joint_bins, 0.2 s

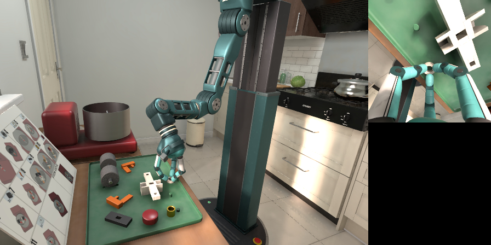R joints -6 15 84 41 -101 91, 448 110 22, 0 0 -100, 21 -98 0, 15, tips 0 -15 150, 14 8 150, -15 8 150. Torso joints 704. Base. Camera 824 664 445, -58 -75 -31, -80 60 4

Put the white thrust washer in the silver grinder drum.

128 128 137 129 121 134 0 128 127 129 128 128 128 127 128 129 128 128 128 128
